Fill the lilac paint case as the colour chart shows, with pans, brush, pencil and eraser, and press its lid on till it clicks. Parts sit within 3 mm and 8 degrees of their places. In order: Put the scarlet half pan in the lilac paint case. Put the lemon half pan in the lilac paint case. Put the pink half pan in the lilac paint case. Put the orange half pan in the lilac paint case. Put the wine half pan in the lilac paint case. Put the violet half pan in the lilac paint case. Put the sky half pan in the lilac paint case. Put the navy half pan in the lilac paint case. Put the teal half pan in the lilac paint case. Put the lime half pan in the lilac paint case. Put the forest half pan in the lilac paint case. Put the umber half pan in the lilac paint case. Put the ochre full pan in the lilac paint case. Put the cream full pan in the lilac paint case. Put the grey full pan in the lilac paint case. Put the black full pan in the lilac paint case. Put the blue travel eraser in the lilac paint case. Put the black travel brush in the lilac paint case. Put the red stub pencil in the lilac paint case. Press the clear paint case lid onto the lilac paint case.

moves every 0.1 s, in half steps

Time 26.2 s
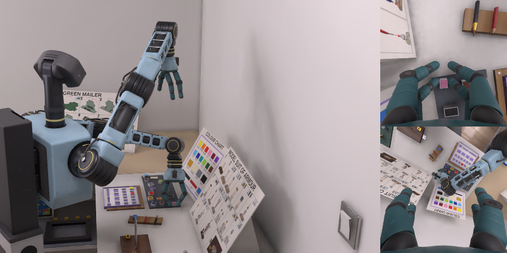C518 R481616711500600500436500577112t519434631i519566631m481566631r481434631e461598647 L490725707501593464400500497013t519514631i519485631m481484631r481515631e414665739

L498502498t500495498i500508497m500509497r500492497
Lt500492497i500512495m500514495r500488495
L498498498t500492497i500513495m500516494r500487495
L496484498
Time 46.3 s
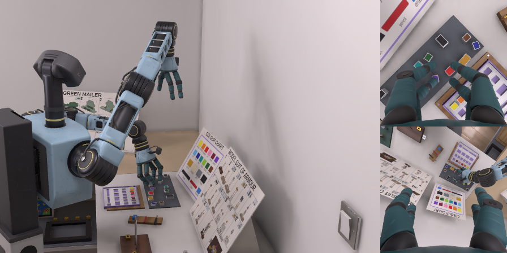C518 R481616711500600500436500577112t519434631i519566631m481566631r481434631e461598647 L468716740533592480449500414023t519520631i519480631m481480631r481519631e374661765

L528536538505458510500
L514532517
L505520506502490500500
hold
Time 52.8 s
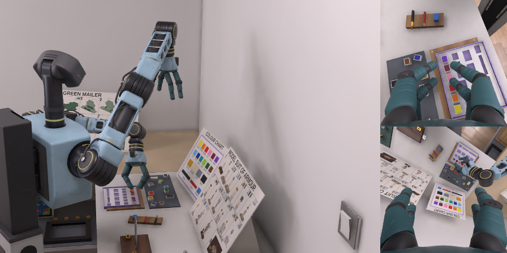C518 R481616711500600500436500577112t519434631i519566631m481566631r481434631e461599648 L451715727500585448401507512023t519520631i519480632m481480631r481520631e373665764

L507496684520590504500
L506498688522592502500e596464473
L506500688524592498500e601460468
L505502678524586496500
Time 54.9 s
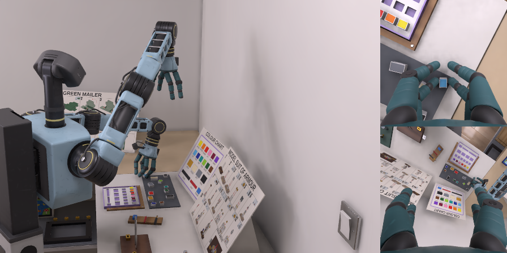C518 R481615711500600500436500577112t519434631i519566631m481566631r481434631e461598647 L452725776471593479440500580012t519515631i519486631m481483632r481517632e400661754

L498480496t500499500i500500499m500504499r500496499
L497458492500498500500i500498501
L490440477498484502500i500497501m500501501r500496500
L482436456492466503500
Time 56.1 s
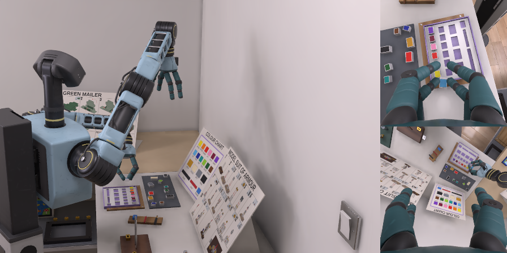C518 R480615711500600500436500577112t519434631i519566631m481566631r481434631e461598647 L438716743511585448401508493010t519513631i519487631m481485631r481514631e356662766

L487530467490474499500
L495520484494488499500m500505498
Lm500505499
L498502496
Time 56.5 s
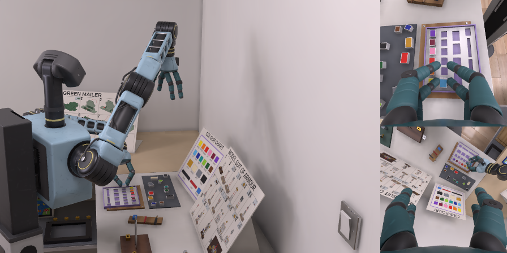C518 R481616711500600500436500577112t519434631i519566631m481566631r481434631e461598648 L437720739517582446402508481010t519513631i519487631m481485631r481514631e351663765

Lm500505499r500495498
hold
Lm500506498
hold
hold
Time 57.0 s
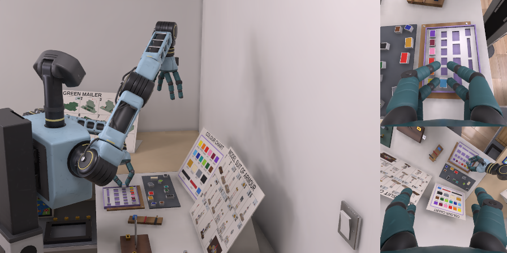C518 R481616711500600500436500577112t519434631i519566631m481566631r481434631e461598647 L437720739518582445402509481010t519513631i519487631m481486631r481514631e351663765

L500506498500496500500
L500514498500492500500
L500518500
L500518498
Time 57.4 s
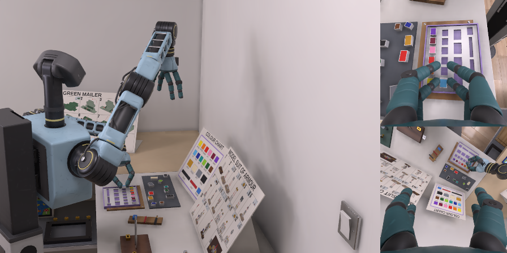C518 R481616711500600500436500577112t519434631i519566631m481566631r481434631e461598647 L437722739519582446403508478010t519513631i519487631m481486631r481514631e351663765

L498512498m500507498r500494498
L496506498
L496500500
L496500502
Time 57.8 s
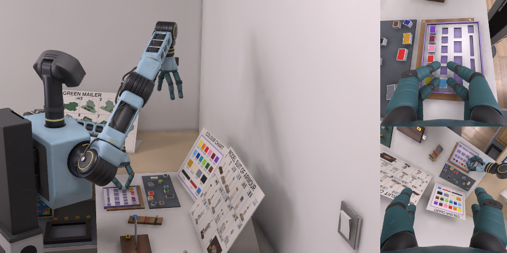C518 R481616711500600500436500577112t519434631i519566631m481566631r481434631e461598647 L436723740520582446403509478010t519513631i519487631m481486631r481514631e350664765

hold
Lt500506500i500494500m500501498r500500499
Lt500507500m500499498r500502499
Lm500499498r500503499
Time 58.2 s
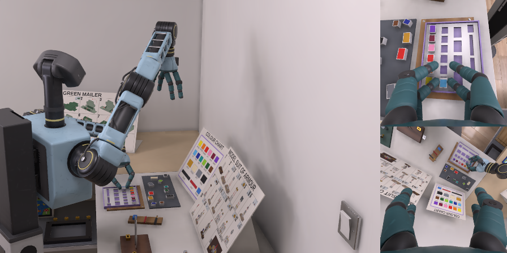C518 R481616711500600500436500577112t519434631i519566631m481566631r481434631e461598647 L436723740520582446403508478020t519519631i519482631m481484630r481515630e350664765

Lt500502500i500497500m500498498
L500494496m500498499r500503500
L502476496m500497501r500504500
L505456491500494500500m500497502r500503501
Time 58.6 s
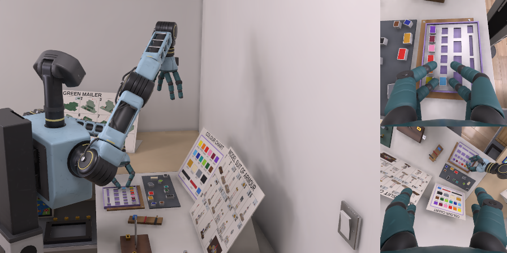C518 R481616711500600500436500577112t519434631i519566631m481566631r481434631e461598647 L436721740520582446403508477023t519520631i519480631m481482630r481519630e350664765

L524448476504478504500
L548452453507458505500
L585468424511428513500
L615482399514402517500e593498505
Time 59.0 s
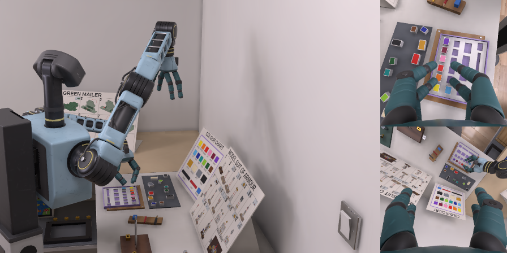C518 R480616711500600500436500577112t519434631i519566631m481566631r481434631e461598647 L444715733527585455411505456023t519520631i519480631m481480631r481520631e352662766

L638492382514382523500
L649496373512374523500
L640500382510380521500
L621506398508394517500
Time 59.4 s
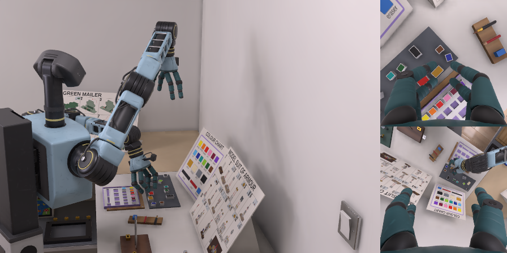C518 R481616711500600500436500577112t519434631i519566631m481566631r481434631e461598647 L466716717535592481453500412023t519520631i519480631m481480631r481520631e376663764

L585522426505424512500
L552534453503452506500
L524532476
hold
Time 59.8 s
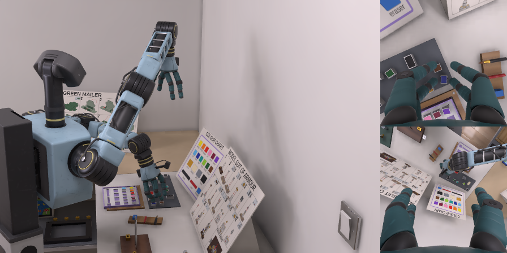C518 R481616711500600500436500577112t519434631i519566631m481566631r481434631e461598647 L475720709534594492478499402023t519520631i519480631m481480631r481520631e393665757

hold
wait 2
L500500498
hold
L500500500500498500500
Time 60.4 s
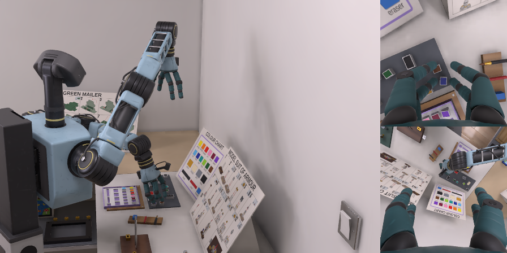C518 R481616711500600500436500577112t519434631i519566631m481566631r481434631e461598647 L475721709535594492479500402023t519520631i519480631m481480631r481520631e393666757

hold
hold
hold
L498510498502502498500e500500500
L498520498502504498500e500502500
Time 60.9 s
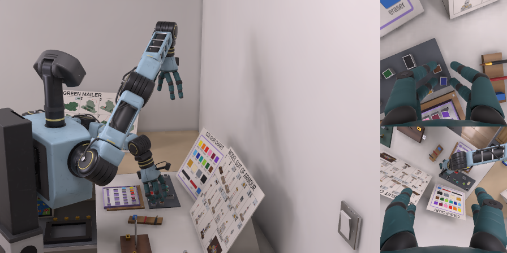C518 R481616711500600500436500577112t519434631i519566631m481566631r481434631e461598647 L475721709535593492480500402023t519520631i519480631m481480631r481520631e393666756

L498526498
L498524498t500495500i500505500m500505500r500496500
hold
Lt500495500m500505500r500496500
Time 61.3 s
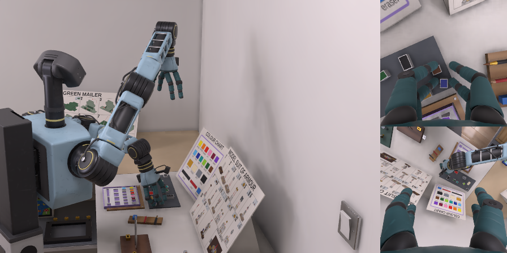C518 R481616711500600500436500577112t519434631i519566631m481566631r481434631e461599648 L475724709535593492478500402019t519517631i519482631m481482631r481518631e393667756

L500502498t500499500r500498500
Lt500496499i500507498m500507498r500493498
Lt500492497i500512496m500513495r500488496
L500498498t500491496i500514494m500516493r500486494
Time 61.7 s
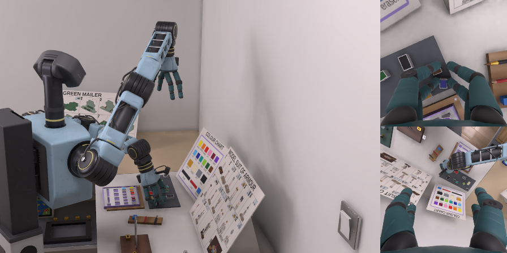C518 R481616711500600500436500577112t519434631i519566631m481566631r481434631e461598648 L475725709535593493478501402009t519513631i519488630m481485631r481514631e393667756

L498478498t500502501i500497502m500501500r500500501
L496456500500504500500r500500501
L481438510500518496500
L460436524499536492500t500502501i500496501
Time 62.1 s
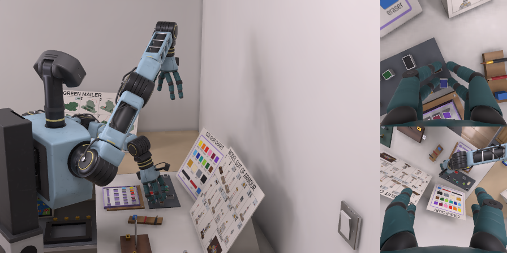C518 R481616711500600500436500577112t519434631i519566631m481566631r481434631e461598648 L475720710535593492476501403008t519513631i519488631m481485631r481515632e392665757

L424454545499568486500m500502500r500498500
L394472566496596480500r500497499
L367488585492618475500
L358494592487628473500m500503499r500497499
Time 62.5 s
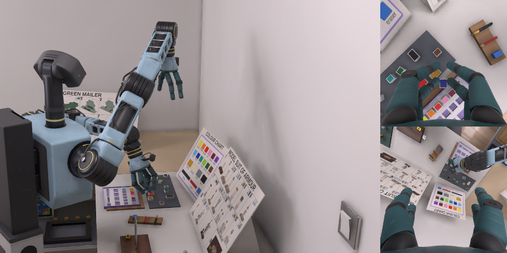C518 R481616711500600500436500577112t519434631i519566631m481566631r481434631e461598648 L464715716537591479445502416010t519513631i519487631m481485632r481515632e373663765

L364498591484624475500r500497499
L381504582482612480500e401494499
L413520558485584485500m500504499e447498497
L445534537489554491500r500496499
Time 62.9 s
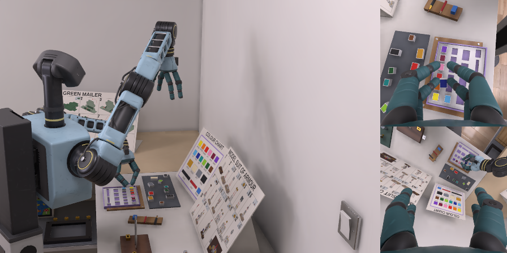C518 R480616711500600500436500577112t519434631i519566631m481566631r481434631e461598647 L442715730523583450405508469011t519513631i519486631m481485632r481515632e353662766

L471534517494528497500
hold
L494510501
Lr500496498
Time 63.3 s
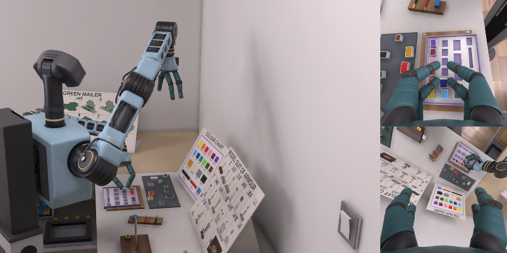C518 R481616711500600500436500577112t519434631i519566631m481566631r481434631e461598647 L438719733519581445402509481011t519513631i519486631m481485632r481514632e352663766

Lm500505498
hold
Lr500495498
hold
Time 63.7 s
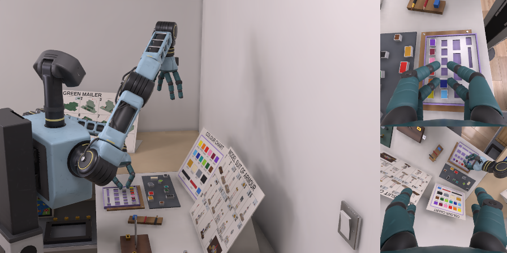C518 R481616711500600500436500577112t519434631i519566631m481566631r481434631e461598647 L438720733518581445402509481011t519513631i519486631m481486631r481515631e352663765

hold
L500506498500502500500
L500514498m500505498
L500518498
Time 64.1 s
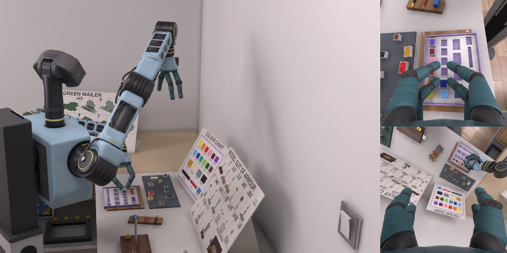C518 R481616711500600500436500577112t519434631i519566631m481566631r481434631e461598647 L438720733518581445402509481011t519513631i519486631m481486631r481514631e353663765

L500518498r500494499
L498512498
L496506498
L494502501m500506498r500494498
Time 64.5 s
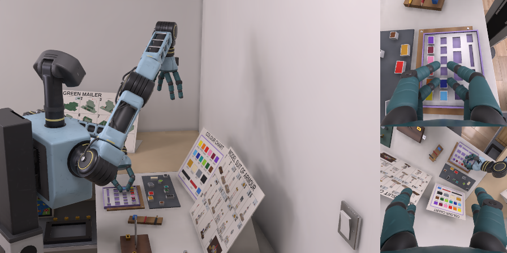C518 R481616711500600500436500577112t519434631i519566631m481566631r481434631e461598647 L438723733518581445402509482011t519513631i519486631m481486631r481514632e353664765

hold
hold
Lt500506500i500494500m500500498r500501498
Lt500507500m500499498r500502498
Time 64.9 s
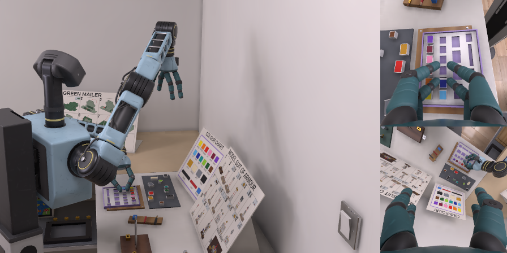C518 R481616711500600500436500577112t519434631i519566631m481566631r481434631e461598647 L437723733518581445402509481013t519514631i519485631m481485631r481514631e352664765

Lm500498498r500503498
L500498498t500502500m500498499r500503499
L500494498m500497500r500504501
L502480498m500497502
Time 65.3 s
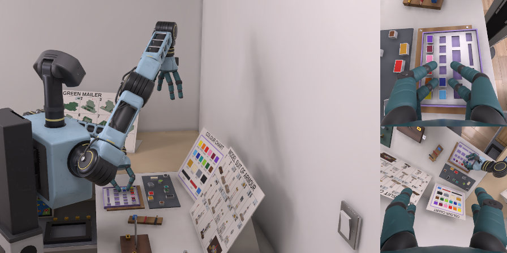C518 R481616711500600500436500577112t519434631i519566631m481566631r481434631e461598647 L437723733518581445402509481023t519520631i519481631m481483629r481517630e352664765

L506464499502500500500
L527452506504498504500
L555448511509498505500
L598460521515496509500
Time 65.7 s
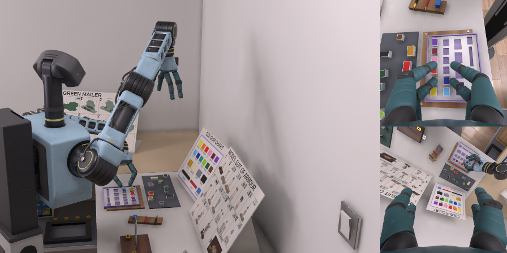C518 R480615711500600500436500577112t519434631i519566631m481566631r481434631e461598647 L440717734517582446402508481023t519520631i519480631m481480631r481519631e355663766

L633476530519496510500
L656492535523494514500e671490478
L664498539525492514500e683480461
L658506535525492514500
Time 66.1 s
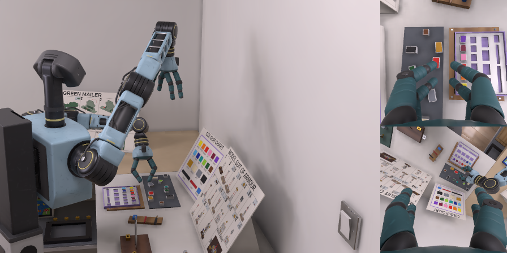C518 R481616711500600500436500577112t519434631i519566631m481566631r481434631e461598647 L462715740512588454402503479023t519520631i519480631m481480631r481519631e378662764

L640514531523494512500
L602526520519496508500
L563534512
L531530505
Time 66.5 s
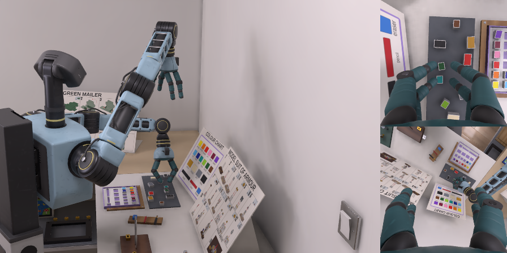C518 R481616711500600500436500577112t519434631i519566631m481566631r481434631e461598647 L480718745507593463403499478023t519520631i519480631m481480631r481519631e400660754

L510520503
hold
hold
hold
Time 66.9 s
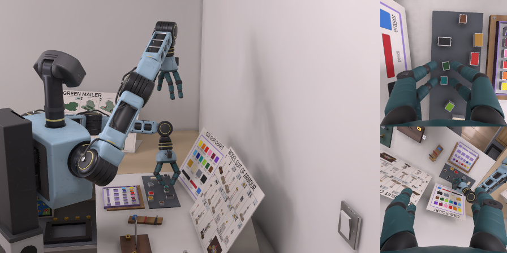C518 R481616711500600500436500577112t519434631i519566631m481566631r481434631e461598647 L481721745508593465403500477023t519520631i519480631m481480631r481519631e402661752

hold
L498512496
L497522494
L497528494
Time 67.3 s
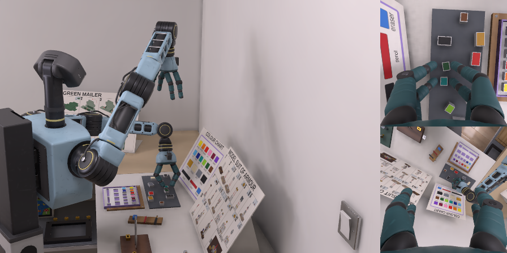C518 R481616711500600500436500577112t519434631i519566631m481566631r481434631e461598647 L481723745508593465403500477023t519520631i519480631m481480631r481519631e402662752

L500524496t500495500i500505500m500506500r500496501
L500516498
Lt500495500i500505500r500496500
L498502498502500500500t500497499i500504499m500504499r500496499
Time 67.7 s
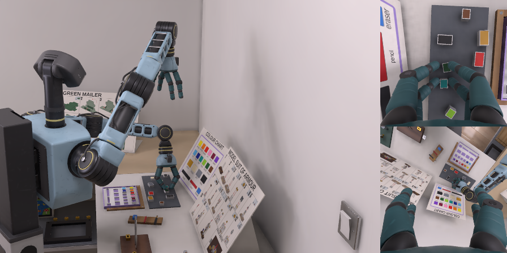C518 R481616711500600500436500577112t519434631i519566631m481566631r481434631e461598647 L482725745508593465403500477013t519515631i519485631m481484632r481516631e402663751

L496500498t500494498i500508497m500510497r500490497
L496484498t500492497i500513495m500515494r500486495
L494464497500500500500i500510496
L477442488496500498500t500504502i500495503m500501500r500500501
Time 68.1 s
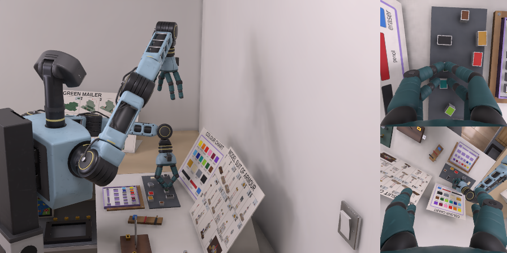C518 R481616711500600500436500577112t519434631i519566631m481566631r481434631e461599648 L481723745508593465403500477000t519508629i519494628m481486631r481513631e401662752

L454434478493502495500
L412446462487502491500i500493503e399488562
L376466447481504490500
L347482436477504488500r500498499
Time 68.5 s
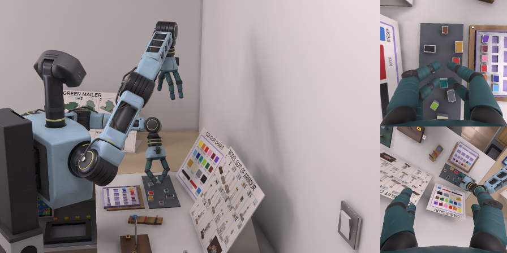C518 R481616711500600500436500577112t519434631i519566631m481566631r481434631e461598647 L469715739513591460403504478010t519513631i519487631m481485632r481515632e388660760

L335494429475506486500m500502499r500497499
L339500431475506486500
L355510435475506488500m500503499r500497499
L393524450481506494500r500497498
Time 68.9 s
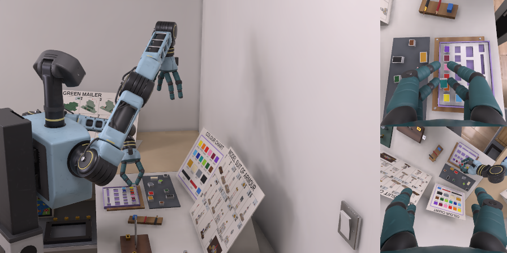C518 R480616711500600500436500577112t519434631i519566631m481566631r481434631e461598647 L446715729518584449403509479010t519514631i519487631m481485631r481515632e362663766

L433534466488504497500
L466530481492504499500r500497498
L485520491m500504499r500496499
hold
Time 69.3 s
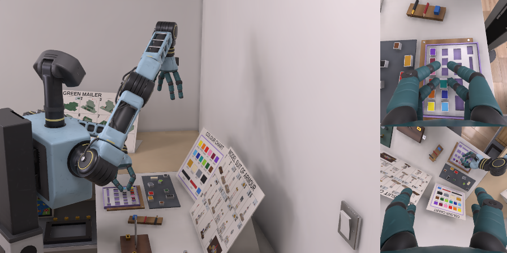C518 R481616711500600500436500577112t519434631i519566631m481566631r481434631e461598647 L440719726518582445402509481010t519514631i519487631m481485631r481515631e354664765

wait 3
Lm500504499r500496499
Lm500505499r500495499
hold
Lm500505498
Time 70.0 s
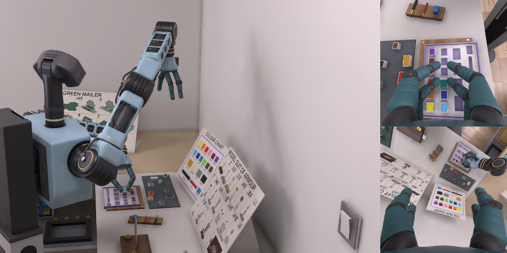C518 R481616711500600500436500577112t519434631i519566631m481566631r481434631e461598647 L439720726518581445402509481010t519514631i519487631m481486632r481514632e354664765

Lr500495498
hold
Lm500505498
L500500498
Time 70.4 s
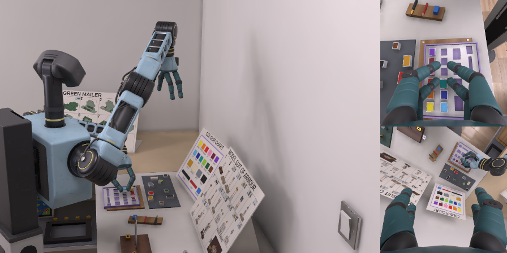C518 R481616711500600500436500577112t519434631i519566631m481566631r481434631e461598647 L439720726518582445402509481010t519514631i519487631m481486631r481514631e354664765

L500506498m500506498
L500514498500502500500
L500518498r500494498
L500518498e510498501
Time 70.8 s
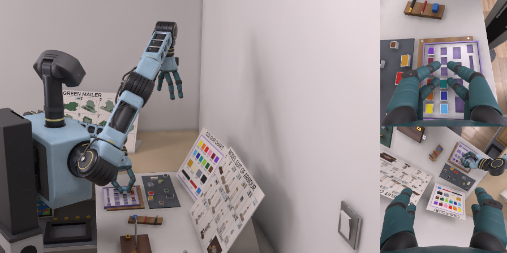C518 R481616711500600500436500577112t519434631i519566631m481566631r481434631e461598647 L439722726518581445402509482010t519514631i519487631m481486631r481514631e354665765

L498512498e508496501
L496504498e504494502
L494500501
hold
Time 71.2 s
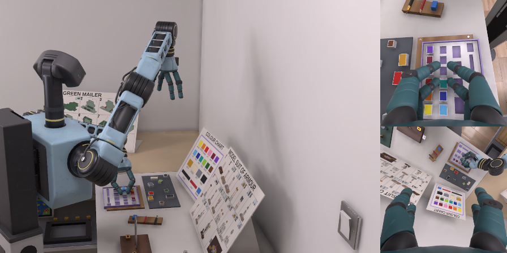C518 R481616711500600500436500577112t519434631i519566631m481566631r481434631e461598648 L439723727518581445402509482010t519514631i519487631m481486631r481514631e354664765

L498500500m500507498
Lt500506500i500494500m500501498r500500498
Lm500499498r500501498
Lm500499498r500502498
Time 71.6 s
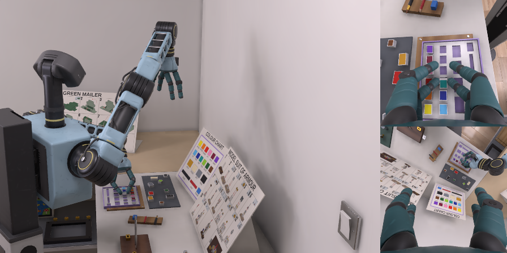C518 R481616711500600500436500577112t519434631i519566631m481566631r481434631e461599648 L439723727518581445402509482020t519519631i519482631m481484630r481515630e354664765

Li500497500m500498499r500503499
L500496498502502502500m500498499r500503500
L500484498504500502500m500497501r500503502
L500470496513500505500r500503502
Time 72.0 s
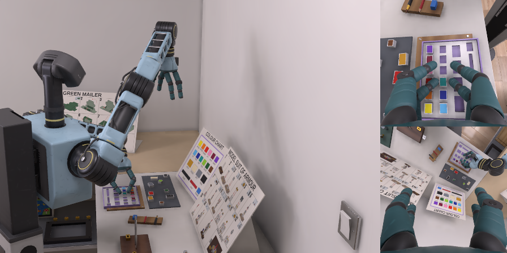C518 R481616711500600500436500577112t519434631i519566631m481566631r481434631e461599648 L439722727517582446402509482023t519519631i519480631m481482630r481519630e354664765

L501458490531498513500m500498502
L503454486550498523500
L505458485557498525500
L507466489550498521500
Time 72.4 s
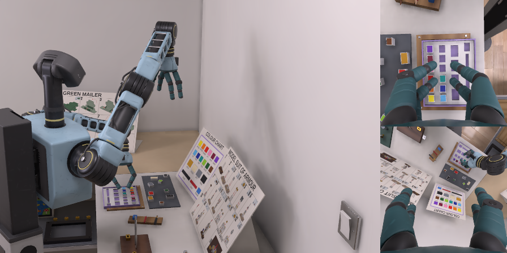C518 R481616711500600500436500577112t519434631i519566631m481566631r481434631e461599648 L439716726508594466401502483023t519519631i519480631m481481631r481520631e360660767

L505478493533498513500
hold
hold
hold
